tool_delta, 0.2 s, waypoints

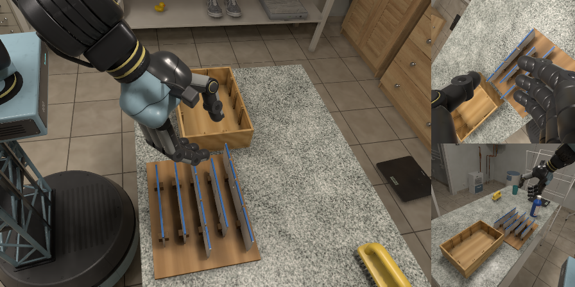R 5 418 350, 55 83 6, -54 41 -73, 52, tips 0 -46 176, 30 29 178, 0 29 178, -30 29 178. Camera 1610, 6 79 62, 100 -8 0

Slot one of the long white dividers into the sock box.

R494505517491493511479t500512500i500488500m500488500r500488500
